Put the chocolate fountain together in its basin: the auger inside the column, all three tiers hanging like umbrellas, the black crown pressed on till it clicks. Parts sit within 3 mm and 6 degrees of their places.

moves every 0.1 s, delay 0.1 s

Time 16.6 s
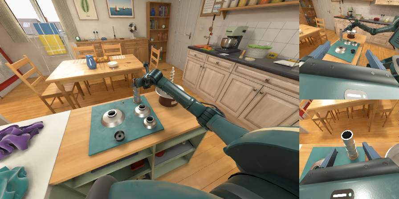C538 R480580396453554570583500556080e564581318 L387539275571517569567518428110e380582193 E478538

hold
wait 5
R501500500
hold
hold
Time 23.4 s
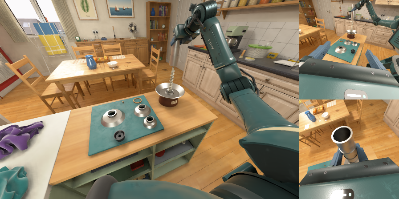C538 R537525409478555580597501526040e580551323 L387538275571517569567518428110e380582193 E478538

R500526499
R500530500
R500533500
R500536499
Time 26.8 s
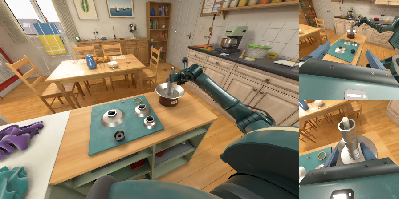C538 R537575399476555580596500528066e597575305 L387538275571517569567518428110e380582193 E478538

R461512467500490500505
R455517470499489500500
R454516470499488500504
R454516470500488500500
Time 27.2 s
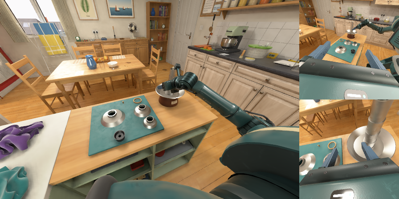C538 R520580384465555576591500542077e597578302 L387538275571517569567518428110e380582193 E478538

R454516472500488500503
R453516473500488500500
R452516474500488500503
R452516476500488500500
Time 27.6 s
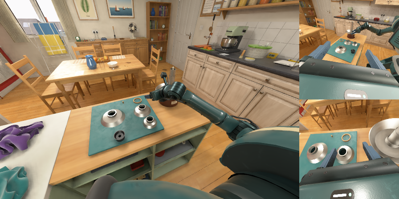C538 R500587373453555569582500557084e590585303 L387538275571517569567518428110e380582193 E478538

R451516478500488500503
R450516479499489500500
R450516480499489500504
R451516481500489501500
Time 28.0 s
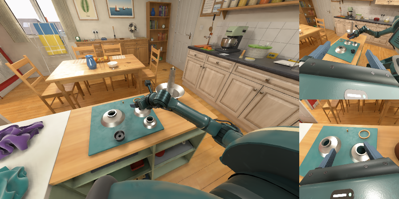C538 R479594363442555560572500570090e578591305 L387538275571517569567518428110e380582193 E478538

R451516482500489501503e470507504
R451516483500489500500e469504505
R453515484500490500500
R462512486500492500500
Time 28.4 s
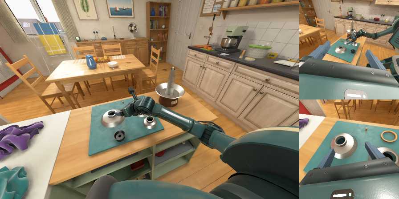C538 R457601356433555550559500581094e565595307 L387538275571517569567518428110e380582193 E478538

R473508490500494500500
R486504495500496500500
hold
hold
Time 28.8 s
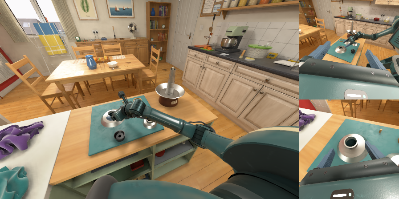C538 R448604353429555544553500585094e556596307 L387539275571517569567518428110e380582193 E478538

hold
hold
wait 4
R494507506500500500497
R486513512500500500492
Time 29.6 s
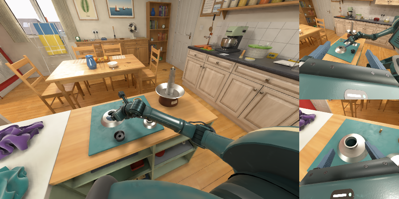C538 R447605354429555544553500585094e555596307 L387538275571517569567518428110e380582193 E478538

R481518516
R480518516500500500495
R484515513
R489509508
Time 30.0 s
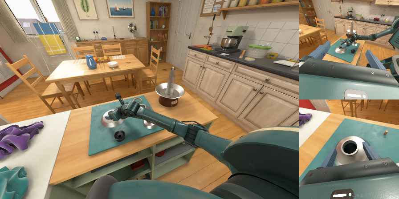C538 R439612360429555544553500585081e547595308 L387539275571517569567518428110e380582193 E478538

R495504504
hold
hold
R500500500500500500465
hold
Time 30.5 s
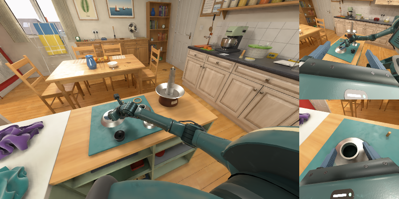C538 R438613361429555544553500585081e546595308 L387539275571517569567518428110e380582193 E478538

hold
hold
hold
hold
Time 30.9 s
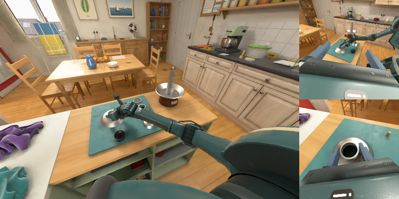C538 R438613361429555544553500585056e546595308 L387539275571517569567518428110e380582193 E478538

hold
hold
R500489500
R502477501500501500500
R512465507500503501500
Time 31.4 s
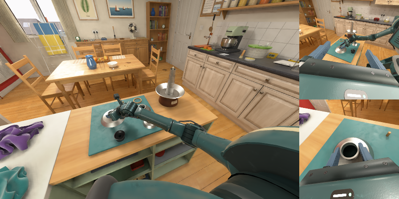C538 R438611361429555544553500585055e546595308 L387539275571517569567518428110e380582193 E478538

R524461513500505501500
R533460517500507500500
R536463519500508500500
R538464520500509500500
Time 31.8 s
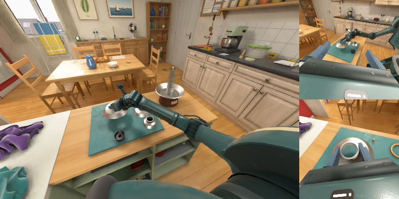C538 R447596365432555549559500581055e551590312 L387539275571517569567518428110e380582193 E478538

R539465520500509500500
R540464520500509500500
R539464520500508500500
R539465520500508500500
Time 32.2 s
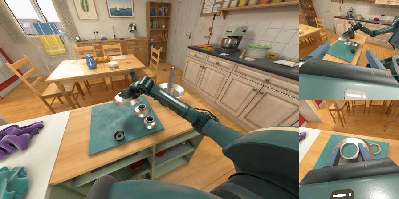C538 R464581374439555557569501573055e560585316 L387539275571517569567518428110e380582193 E478538

R539464519500509500500
R539464519500509500500
R540464520501509500500
R540465520501509500500
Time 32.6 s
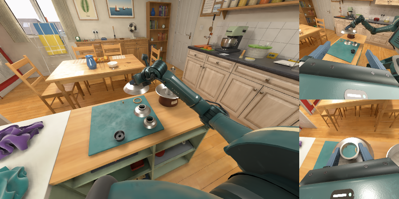C538 R481566382447555564577501563055e567577319 L387539275571517569567518428110e380582193 E478538

R540465519500509500500
R539464519500508501500
R540464520500508501500
R540466520500507500500
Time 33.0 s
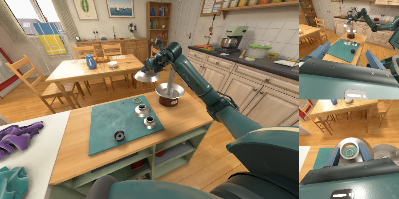C538 R498551390455555571585501553055e573569321 L387539275571517569567518428110e380582193 E478538

R542468520500507500500
R544472520500508500500
R547478521501510500500
R547495522501512500500
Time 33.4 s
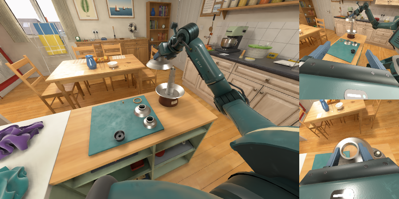C538 R516537398463555575590501544055e578560322 L387539275571517569567518428110e380582193 E478538

R545511521500512500500
R536521516500510500500
R524525511500506500500
R512526506501503500500
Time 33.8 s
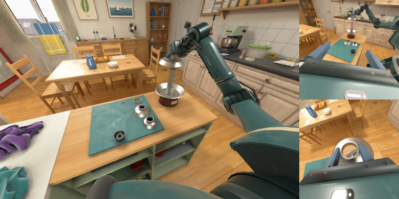C538 R534540407475555580596502529055e585560319 L387539275571517569567518428110e380582193 E478538

R505525502
R501523500
R500520499
R499513499
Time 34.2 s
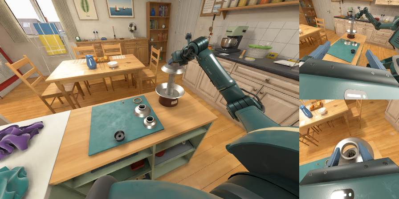C538 R538551408477554581597502526055e589565316 L387539275571517569567518428110e380582193 E478538

hold
R500499500499500500500
R500499500
hold
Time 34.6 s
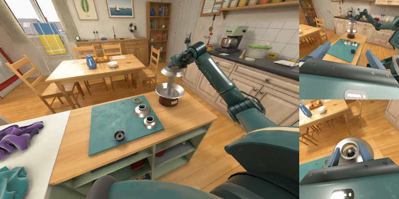C538 R538554408477555581597502526055e589566315 L387539275571517569567518428110e380582193 E478538

hold
hold
R499507500500500498500
R499516500499500496500
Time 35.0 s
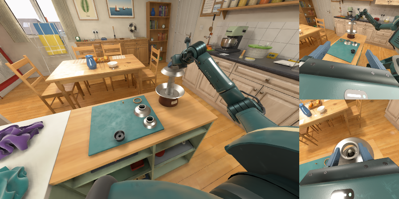C538 R538554408478555581597501526055e589566315 L387539275571517569567518428110e380582193 E478538

R499523500
R499527500
R500529500
R500528500
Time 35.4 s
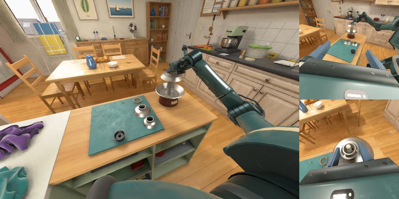C538 R537566409479556580597499526055e590571312 L387539275571517569567518428110e380582193 E478538

R500525499
R501521499
R501512499
R500504500
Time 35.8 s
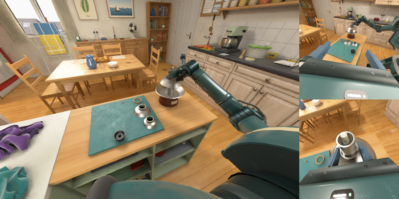C538 R537575408479556580597499526055e592574310 L387539275571517569567518428110e380582193 E478538

hold
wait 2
R500501500
R501503500
R501505500
